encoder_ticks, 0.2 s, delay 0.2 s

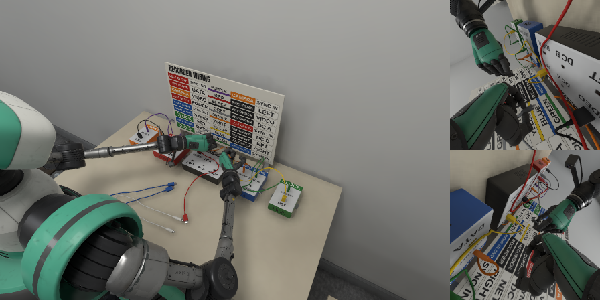R joints 27 36 -39 81 0 7 -45, 651 -185 144, 99 -13 -7, 13 99 0, 15, tips 17 26 106, 17 69 108, 6 44 74, -10 40 66, -21 39 59. L joints 48 15 -61 67 8 -9 -42, 676 -37 142, 96 1 -27, -1 100 1, 1, tips 17 -35 106, 19 -56 108, 6 -45 62, -10 -43 56, -22 -42 51. Torso joints 319. Base. Camera -30 -521 917, 61 36 -70, 50 -87 -1
2353,2460,1600,2970,2051,2128,1532,15,17,26,106,17,69,108,6,44,74,-10,40,66,-21,39,59,2597,2219,1348,2808,2137,1950,1566,1,17,-35,106,19,-56,108,6,-45,62,-10,-43,56,-22,-42,51,319,0,0,2048

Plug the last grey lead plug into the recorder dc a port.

2353,2460,1600,2969,2051,2128,1531,15,17,25,107,17,68,108,6,44,74,-10,40,66,-21,39,59,2493,2131,1467,2697,2020,2066,1513,0,18,-40,104,20,-51,105,6,-45,63,-10,-43,56,-21,-42,52,319,0,0,2048
